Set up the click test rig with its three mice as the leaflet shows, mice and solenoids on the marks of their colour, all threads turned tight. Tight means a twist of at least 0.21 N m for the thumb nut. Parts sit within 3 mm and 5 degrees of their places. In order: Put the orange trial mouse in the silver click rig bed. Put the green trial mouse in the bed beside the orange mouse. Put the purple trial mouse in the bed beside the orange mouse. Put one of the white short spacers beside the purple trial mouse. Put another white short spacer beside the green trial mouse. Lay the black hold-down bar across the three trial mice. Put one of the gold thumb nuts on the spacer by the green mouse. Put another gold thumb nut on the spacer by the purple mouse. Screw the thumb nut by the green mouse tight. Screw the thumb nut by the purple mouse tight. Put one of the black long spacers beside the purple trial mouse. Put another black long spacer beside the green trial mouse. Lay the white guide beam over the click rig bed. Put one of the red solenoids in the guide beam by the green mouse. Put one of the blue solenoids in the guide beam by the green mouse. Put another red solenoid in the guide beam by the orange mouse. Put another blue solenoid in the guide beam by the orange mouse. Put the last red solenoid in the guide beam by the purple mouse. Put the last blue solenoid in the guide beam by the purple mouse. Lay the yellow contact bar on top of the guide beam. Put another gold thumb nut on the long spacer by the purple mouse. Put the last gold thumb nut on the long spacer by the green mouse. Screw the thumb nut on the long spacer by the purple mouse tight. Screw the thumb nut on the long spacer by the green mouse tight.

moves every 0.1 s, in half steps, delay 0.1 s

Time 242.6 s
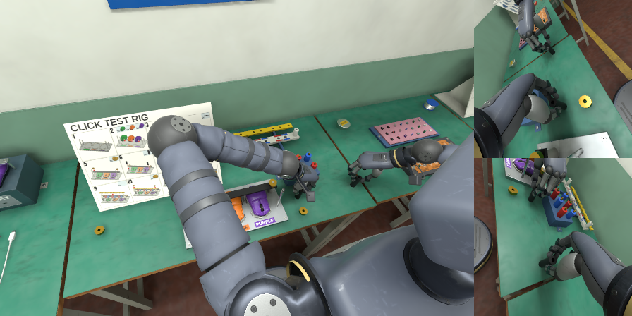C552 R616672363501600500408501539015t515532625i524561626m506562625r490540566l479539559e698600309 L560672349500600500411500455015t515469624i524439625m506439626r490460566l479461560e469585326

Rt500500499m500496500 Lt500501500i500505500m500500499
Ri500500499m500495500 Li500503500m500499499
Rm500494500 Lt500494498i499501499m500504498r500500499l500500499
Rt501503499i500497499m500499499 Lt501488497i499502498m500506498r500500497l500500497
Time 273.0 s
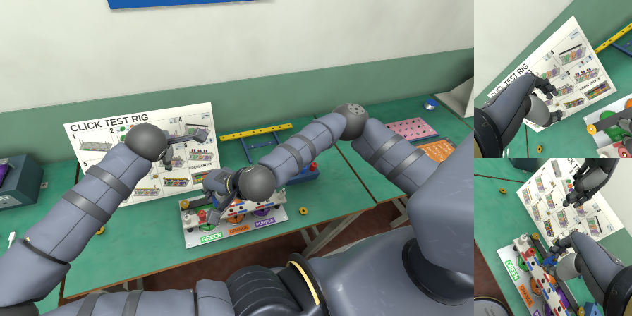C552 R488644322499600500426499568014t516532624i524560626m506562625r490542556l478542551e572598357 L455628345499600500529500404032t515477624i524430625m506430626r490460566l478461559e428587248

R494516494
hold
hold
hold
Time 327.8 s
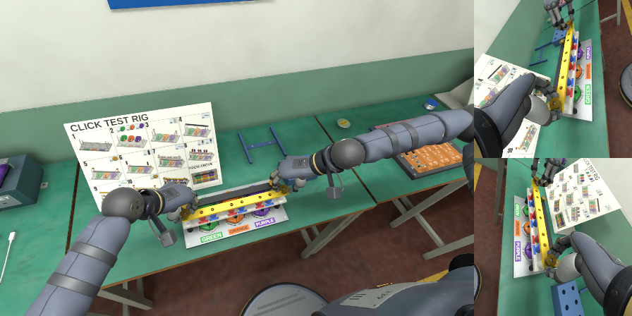C552 R540650338499600500403499524026t515526624i524567626m506565626r490543556l478542551e642587348 L468650316501600501433502426026t515476624i524435625m506434625r490458556l478459551e434599222

R500500500500464500500i500503500r500497504l501498505 L500498500498536501500t500502500r501503505l501502505
R500500500500464500500r500499506l500499503 L502500499498538501500m501498500r500501506
R498500501500462500500r500500504l500500502 L500500500500538500500
R499500503500462500500r500500504l500500502 L500500500500536500500r500499503l500500502
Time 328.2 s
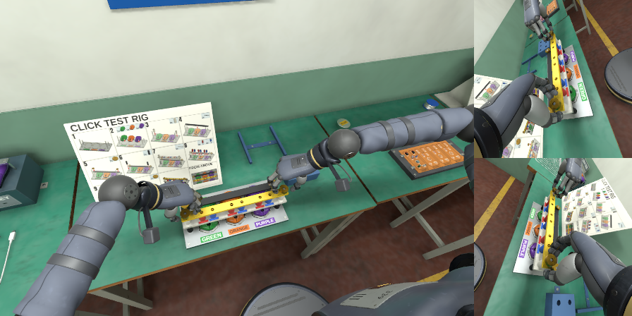C552 R540650338500600500400500497036t514521624i524572626m506572626r490540561l478539556e642587348 L468650316501600500415501447036t515479624i524428625m506428625r490460562l479461556e434598228

R500500500500462500500 L500500500499536503500r500500502
R502498499500472500500r500500502l501500502 L500500500499528503500r500500502l500500502
R500500500r500500502
R500500500l500500502 Ll501500502
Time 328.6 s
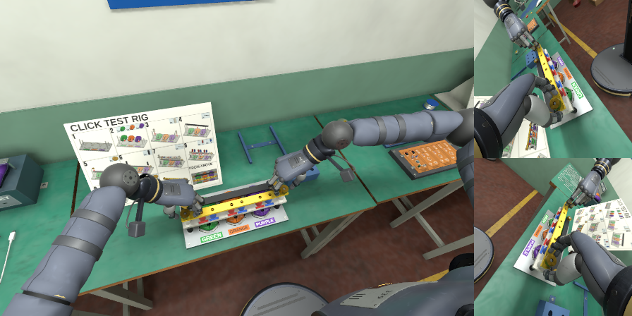C552 R540650338500600500404500472036t514521624i524572626m506572626r490540565l478539558e641592349 L468650316500600500405500470036t515479624i524428625m507427625r490460565l478461558e433597235

hold
Rl500500501
R514500488e511488496 L488500511
R532502471 L468500529e501496527
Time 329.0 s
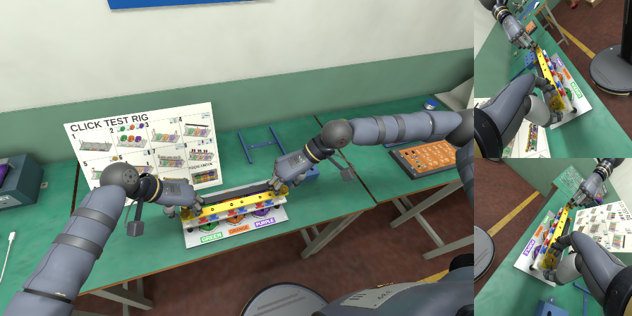C552 R540650338500600500404500471036t514521624i524572626m506572626r490540566l478539560e641592349 L468650316500600500404500471036t515479624i524428625m507427625r490460566l479461560e433597235

R524500498 L478500501e500496500
R496500555m501497499 L506500444e501502444
R469500563 L532502434i499504500e503504439
R451502527i498495499m500493498 L549502473m500503499
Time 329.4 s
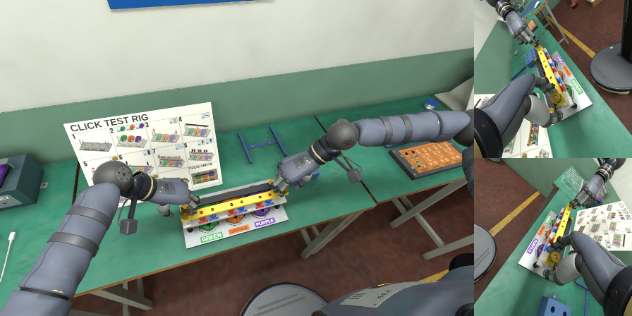C552 R543650339500600500404499470041t515521624i525577626m506577626r490540566l478539560e643591348 L465650314500600500404500471039t515479624i524424626m506425626r490460566l479461560e433597233

R464500472i498495499m500499500 L535500531
R499502432 L502500574m500501500
R534500438 L469500565
R554500473t505505500i501500500 L452498524t496495499
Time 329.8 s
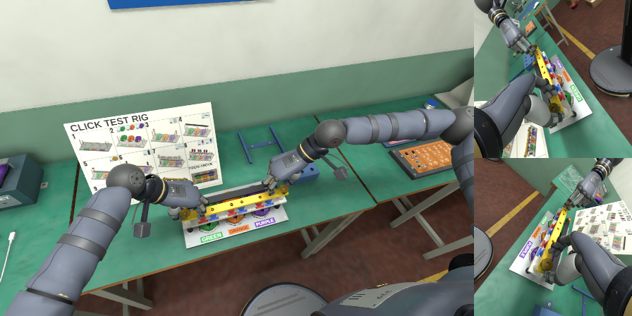C552 R538650334500600500404500471040t512517625i523572625m507572625r490540566l478539560e640590349 L469650320500600500404500471039t517483625i523428626m506428625r490460566l479461560e434597240

R538498527500500500500e536502491 L466500466i500499500
R499498573t501501500e503512501 L500498422t500499500
R466500571e468510508 L531500433
R450502530m498493498 L549502477i501504499
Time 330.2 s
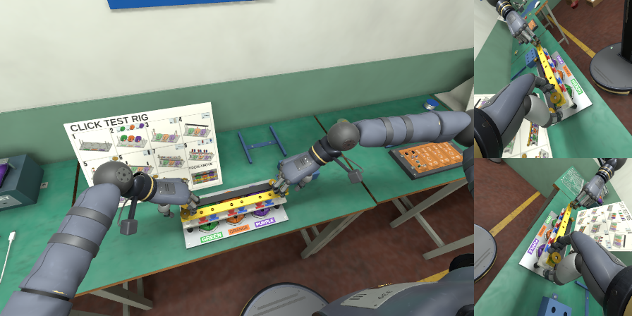C552 R543650339500600500405500470041t515521624i525576626m507578627r490540566l478539560e643591348 L465650314500600500404500471039t515479624i523425626m506424626r490460566l479461560e433598232

R464502472i498495500m499499500 L534500534i500501500m500503499
R500500429i499499500 L501500572e500486575
R534498438 L470500562
R554500473 L452498524
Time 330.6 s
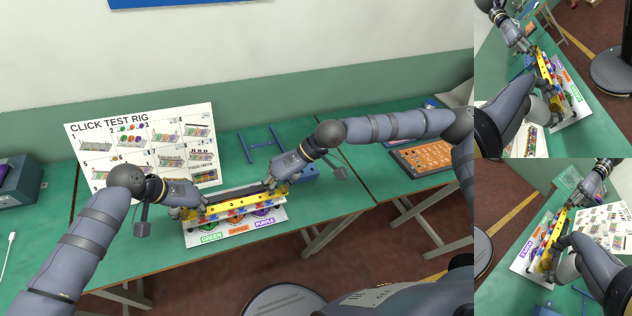C552 R537650336500600500404500471040t511517625i524572625m506572625r490540566l478539560e637590350 L470651318500600499404500471040t519483625i524428626m506428625r490460566l479461560e433597237

R537500530i500501500 L465500469
R499500573 L500498425
R467500568m500496499e464510509 L531500433
R451502527m500493498e448498510 L548502476i501504499
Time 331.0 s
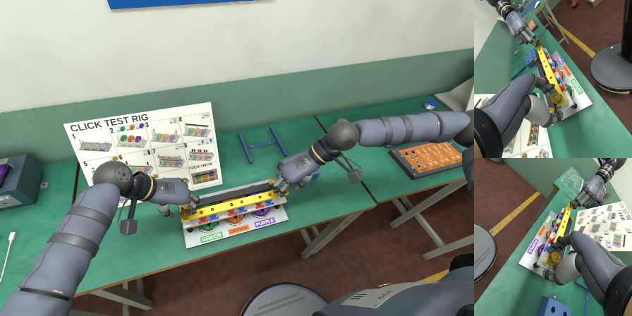C552 R542650341500600500404500470041t515521625i525579626m506575626r490540566l478539560e641592349 L466650312500600500404500470039t515479624i523426626m506423626r490460566l479461560e434598229

R464500472i499495499m500498499e464488506 L536500533
R499500432e495480498 L503500571
R534500438m500501500e530482493 L470500562i500499500
R554500473i500500501e551492488 L453498526t495495499
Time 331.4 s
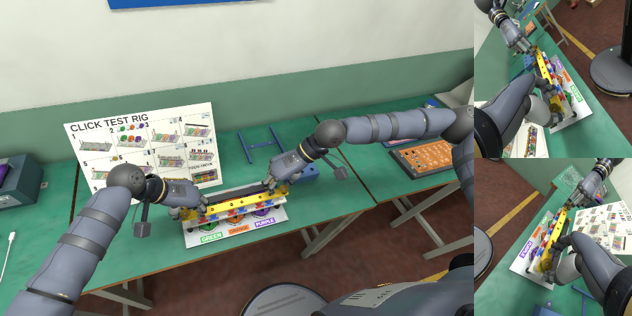C552 R537650337500600500404500471040t511517625i523572625m506571625r490540566l478539560e637589350 L470650317500600499404499471040t519483625i524428625m506428625r490460566l479461560e433597237

R537498530 L465500469
R499500573 L500500425t500499500
R467500568 L531500433i500502500
R450502530i499496499m499493499 L548502476
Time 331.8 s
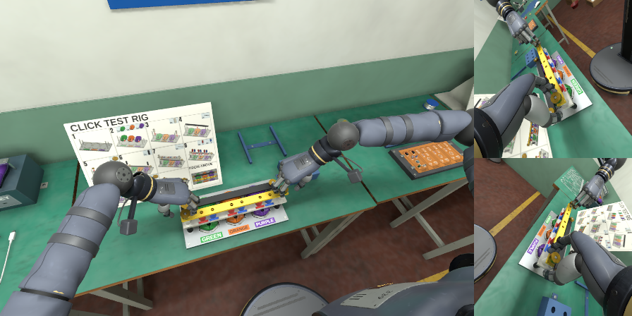C552 R542650341500600500404500470041t515521625i525578627m507575625r490540566l478539560e641591349 L466650312500600500404500470039t515478624i524426625m506423626r490460566l479461560e434598229

R465502474i499495499m500498500 L534502534
R501500431i500499499e495474498 L501500572e502488574
R533498436m500501500 L470498562
R553498471i500501500 L453496526t495495499
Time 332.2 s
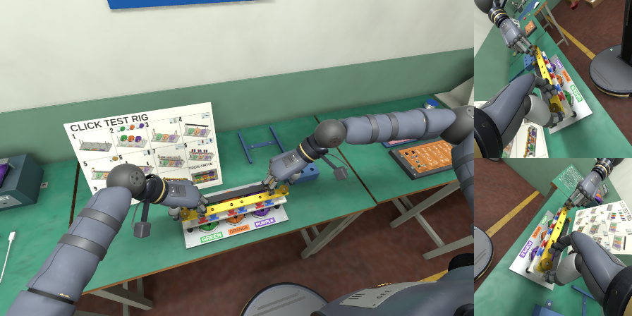C552 R538650334500600500405500470039t513517625i523571625m506572625r490540566l478539560e639588349 L469650320500600499404500471039t518482625i524428625m506428625r490460566l479461560e434596240

R537500530 L465500469
R499500573 L500500425
R467502568m499496500e468512508 L531502433
R451502527m499493499e448500510 L548502476t500501500
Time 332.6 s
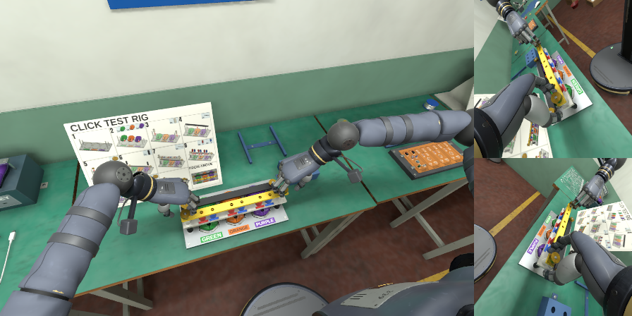C552 R543650339500600500405500470041t515521625i525577626m507578626r490540566l478539560e643591348 L465650314500600500404500471038t515478624i524425626m506425626r490460566l479461560e433597233

R465500474i499495500m500498500e466486505 L536500533
R499500432i500499500e495478498 L501500572
R534500438e530482493 L470500562
R554500473e553494489 L453498526t496495500
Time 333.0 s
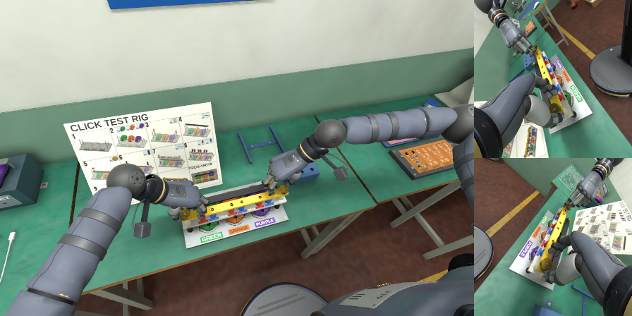C552 R538650334500600500405500470040t512517625i523572626m506572625r490540566l478539560e639588349 L469650320500600500404500471040t517483624i524428625m506428625r490460566l479461560e434597240

R536500528 L465498469
R499498573 L500498425t500499500
R468500570 L530502431
R450502530m499493498 L548502476
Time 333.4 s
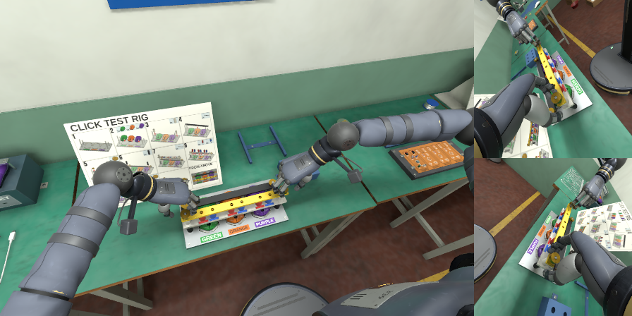C552 R543650339500600500405500470041t515521625i525576626m507578627r490540566l478539560e643590348 L465650314500600500404500471039t515479624i524425626m506425626r490460566l479461560e433598233

R464502472i499495500m500499500e462486505 L536500533
R498500430i500499500e495472498 L502500574e502488574
R533498436m500501500e527476492 L469500563
R554500473 L452496524
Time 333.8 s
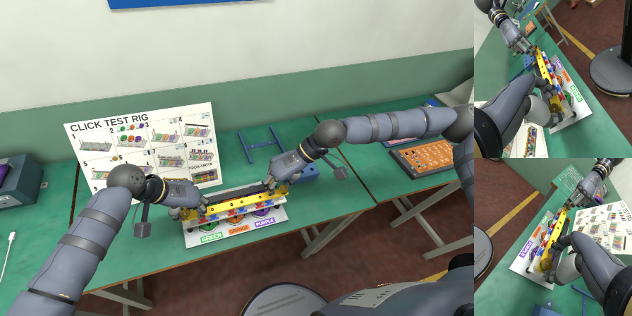C552 R537650337500600500404500471040t511517625i524572626m506572626r490540566l478539560e637588349 L470651317500600499404500471040t519483625i524428625m506428625r490460566l479461560e433597237

R539500529 L467500468
R499498573 L500498425
R465500569 L531502433
R449502528m499493499e448498510 L548504476
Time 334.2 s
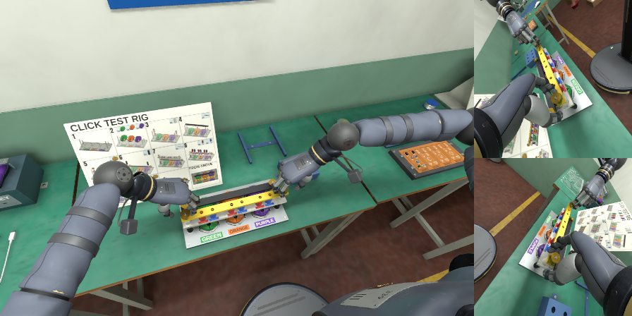C552 R543650339500600500405500470041t515521625i525576626m507578626r490540566l478539560e643590348 L465650314500600500404500471039t515479624i524425626m506425626r490460566l479461560e433598232

R467502473i499495499m500498500 L534500534
R501500431i500499500 L501500572
R534498438 L471498564e502492561
R553500471 L453498526e501494522
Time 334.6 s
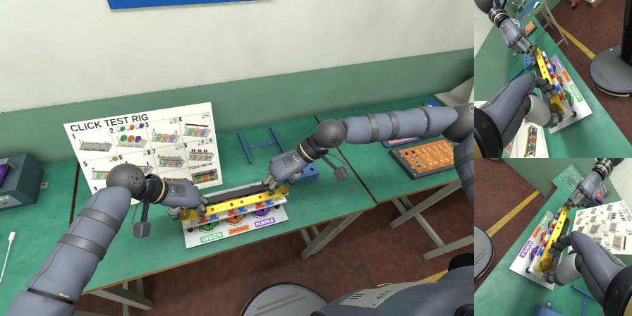C552 R538650334500600500405500470039t513517625i524572625m506572625r490540566l478539560e639587349 L469650320500600500404500471039t517483625i524428625m506428625r490460566l479461560e434597240

R546498500 L457498496e500498496
R523500504 L477500492
hold
hold
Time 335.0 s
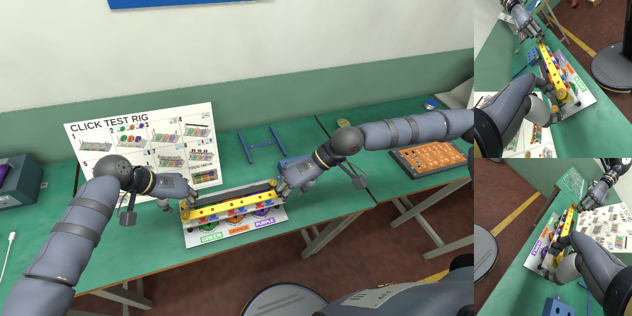C552 R545650333500600500404500471037t515521625i524572626m507573626r490540566l478539560e645587348 L463650320500600500404500471036t515479624i524427625m506428625r490460566l479461560e434597239

R498500508 L503500494
R487500546 L514500456
R472500577m499498499 L528500423
R457500558m498492498e457506510 L543502445i501506499
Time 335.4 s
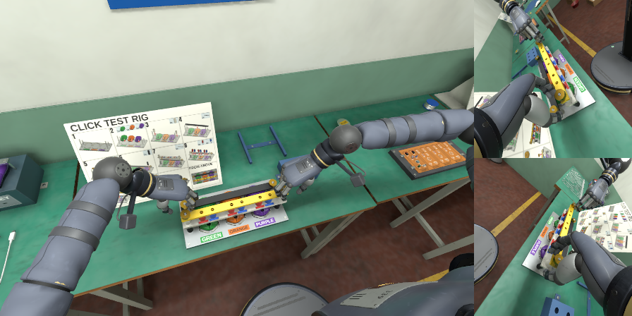C552 R543650339500600500405500470041t515521625i525575626m508579627r490540566l478539560e642590349 L465650315500600500404500470039t515479624i524424626m506426625r490460566l479461560e434598231

R453500505 L546502497
R478500453m500499500 L524500551i500501500
R512500427m500501501 L490500577i500499500e500490575
R543500449 L462498551e501492547
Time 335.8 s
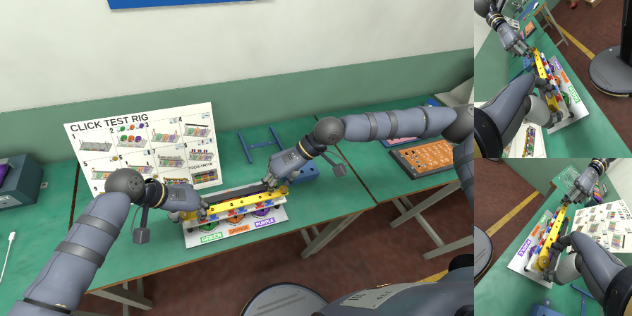C552 R537650337500600500404500470039t512518625i524572626m506571625r490540566l478539560e638587349 L470651317500600499404500471039t519483625i524429625m506428625r490460566l479461560e433597238

R551498493t503505500m500501500 L452496504t497495499e501494502
R524498548t501502500 L476500449t499499500
R486500578 L515500419
R458500557m499493499e457506510 L541502446
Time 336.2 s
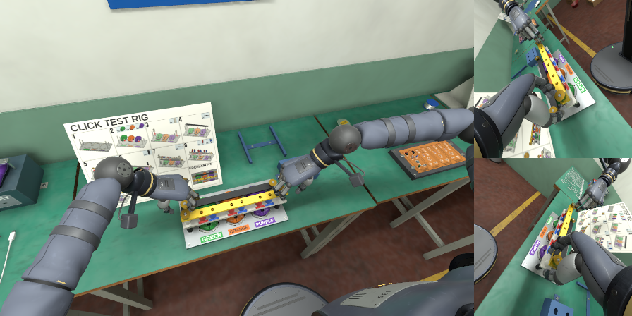C552 R544650336500600500405500470039t515522625i524572626m507579626r490540566l478539560e644588348 L464650317500600500404500471038t515479624i524424626m506428625r490460566l479461560e433597236

R451502506m500496499 L547502499i500502500
R477500453m500499500 L523498554
R514500426t500499500 L489500575
R543500449t502501500 L461498549t498498500
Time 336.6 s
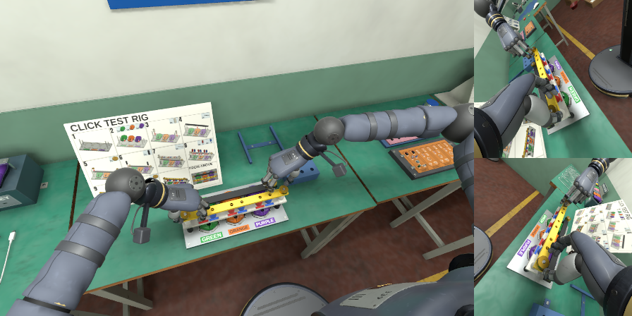C552 R537650337500600500404501470039t511518625i524572626m506572625r490540566l478539560e638587349 L470650317500600499404500471040t518483625i524428625m506428625r490460566l479461560e433597238

R551498493t504504500e549496489 L454498503t498495499
R524498548t501501500e525510495 L476498449t500499500
R486500578e485522506 L515500419
R458502557e460514511 L541502446
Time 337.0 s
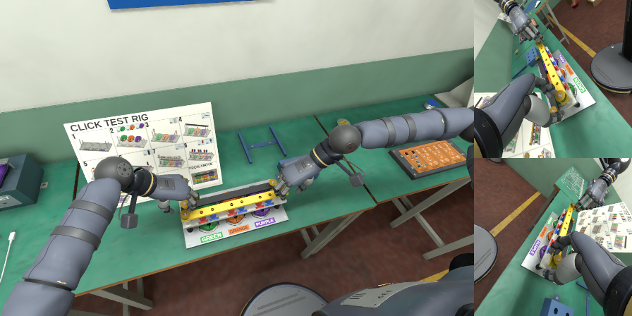C552 R543650338500600500405500470041t516521625i525575626m507579627r490540566l478539560e642589348 L465650315500600500404500470038t515479624i524424626m506426625r490460566l479461560e434598231

R451500506m499496499e450498509 L547502499
R477502453m500499500e471482502 L524500553
R514500426e506472494 L489500575
R543498449 L459500550
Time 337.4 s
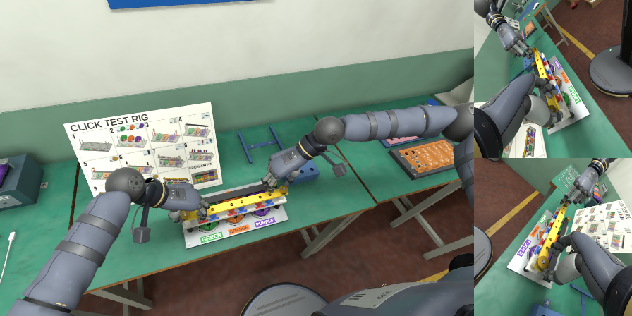C552 R536650339500600500404500470037t514520625i524572626m506572625r490540566l478539560e636587350 L471650315500600499404500471038t518481625i524428625m506428625r490460566l479461560e433597234

R552498494t503505500 L454498503t496494499
R524500551t500502500 L478498448t499498499
R485500577 L515500419t500499500
R459502554e456512511 L539502447
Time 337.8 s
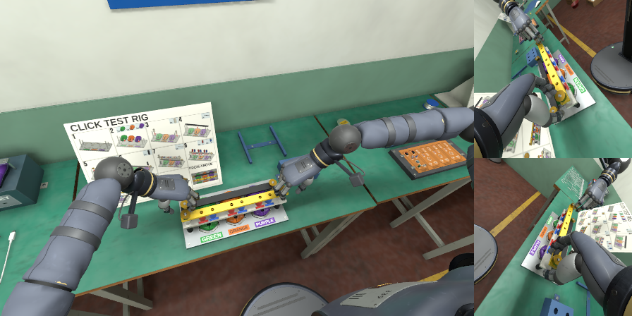C552 R543650339500600500405500470040t515522625i525575626m507579627r490540566l478539560e642589349 L465650315500600500404500470038t514478624i524424626m506426625r490460566l479461560e434598231

R451502506m499496499e452492508 L546502500
R477500453m500499500e473480501 L524500553e496490555
R513500429e509474495 L489500575e502488574
R544498451e538484490 L459498550e502494545
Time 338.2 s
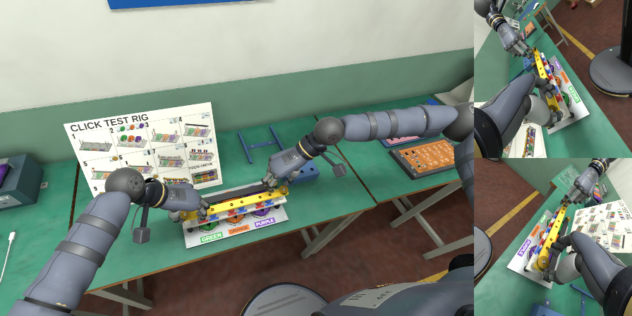C552 R536650339500600500404500470037t512520625i524572626m506572625r490540566l478539560e636587349 L471651315500600499404500471037t518480625i524428625m506428625r490460566l479461560e433597234

R551500493t505505500e552500490 L454498503t496495499
R523500549e526516497 L478500448
R485500577e488526507 L516500421t500500499
R459500554t500500499m499493498e460514511 L541502446t501501500
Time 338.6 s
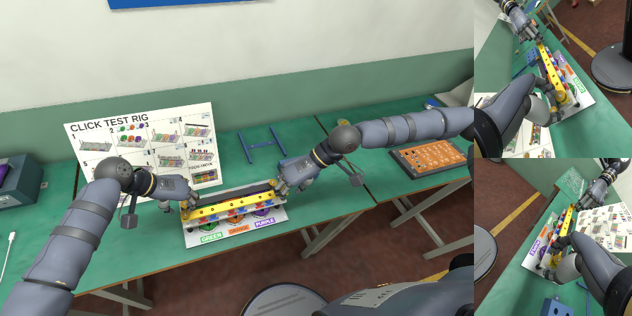C552 R543650336500600500404500470039t515522625i524572626m508579627r490540566l478539560e643586348 L464650317500600500404500471037t514478624i523423626m506428625r490460566l479461560e433597236

R452500508e452496508 L546502497
R477500453e471484502 L524500551
R513500429e506474494 L487500576
R543498449 L460498552
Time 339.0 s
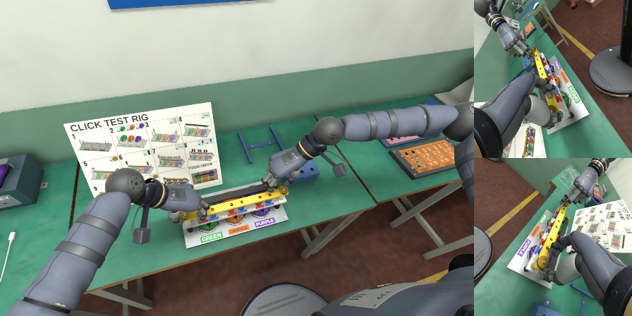C552 R537650337500600500404500470040t511517624i524572626m507572625r490540566l478539560e637585349 L470651317500600499404500471040t518483625i524428625m506428625r490460566l479461560e433597238

R551500493m500501500 L454498503t497495500
R524500548 L478498448t499498500
R486500578 L515500419
R457500558m498493499e456510511 L539502447
